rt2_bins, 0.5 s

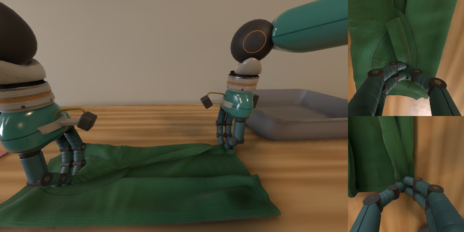R 462 -167 32, 1 0 -100, 100 0 1, 0, tips 0 -10 146, 12 3 146, -12 3 148. L 376 194 35, -1 0 -100, -100 1 1, 0, tips 0 7 146, 12 -5 146, -12 -5 147. Base. Head -3 27. Camera 199 -6 247, 89 -5 -45, -6 -100 0

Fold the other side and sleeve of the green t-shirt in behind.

0 125 128 129 128 128 128 178 128 96 133 128 158 132 128 163 133 128 128 129 128 128 128 185 128 162 134 128 100 132 128 99 133 128 128 128 128 128
